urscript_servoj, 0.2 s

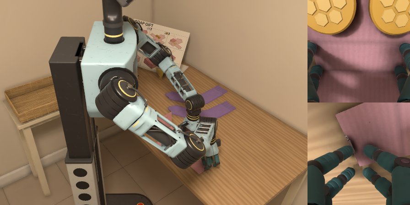R joints 51 13 -92 73 -135 71 145, 446 -34 23, 15 -7 -99, -26 96 -11, 13, tips 18 -15 131, 19 14 131, -19 14 131, -19 -13 131. L joints 40 36 -81 93 47 -71 6, 382 138 13, 0 0 -100, -58 81 0, 112, tips 19 63 131, 19 -65 131, -19 -64 130, -19 64 131. Torso joints 823. Base. Camera 140 -906 1032, 4 79 -61, 100 -4 3
servoj([0.8914, 0.2232, -1.6052, 1.2764, -2.3543, 1.2376, 2.5341]) # right
rq_move(225) # right
set_thumb([0.018, -0.015, 0.131]) # right
set_index([0.019, 0.014, 0.131]) # right
set_middle([-0.019, 0.014, 0.131]) # right
set_ring([-0.019, -0.013, 0.131]) # right
servoj([0.6916, 0.6242, -1.4197, 1.6151, 0.8270, -1.2454, 0.1120]) # left
rq_move(0) # left
set_thumb([0.019, 0.063, 0.131]) # left
set_index([0.019, -0.065, 0.131]) # left
set_middle([-0.019, -0.064, 0.130]) # left
set_ring([-0.019, 0.064, 0.131]) # left
set_torso([0.823])
set_base([0.000, 0.000, 0.0000])

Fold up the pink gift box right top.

servoj([0.8763, 0.2686, -1.5725, 1.3114, -2.3107, 1.1790, 2.4992]) # right
rq_move(226) # right
set_thumb([0.019, -0.013, 0.131]) # right
set_index([0.019, 0.017, 0.131]) # right
set_ring([-0.019, -0.014, 0.131]) # right
servoj([0.6827, 0.6242, -1.4243, 1.6046, 0.8214, -1.2282, 0.1079]) # left
rq_move(5) # left
set_thumb([0.019, 0.064, 0.130]) # left
set_index([0.019, -0.060, 0.133]) # left
set_middle([-0.019, -0.066, 0.130]) # left
set_ring([-0.019, 0.060, 0.132]) # left
set_base([0.000, 0.000, 0.0006])
